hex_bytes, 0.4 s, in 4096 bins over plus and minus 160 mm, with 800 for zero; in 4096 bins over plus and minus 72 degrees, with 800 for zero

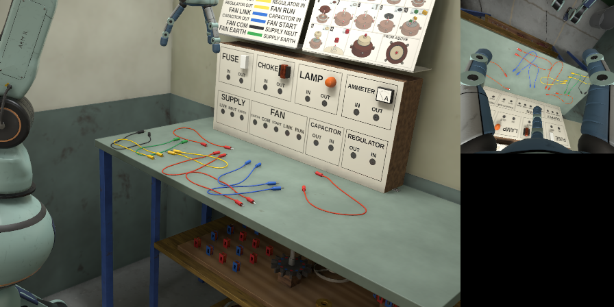R -71 184 1326, 0 100 0, -60 0 80, 142, tips 0 -82 147, 71 41 147, -71 41 147. Base. Camera 630, 2 34 94, 100 -7 0

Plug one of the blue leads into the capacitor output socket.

800800800800800800000800800800800800800800800800BE3993853
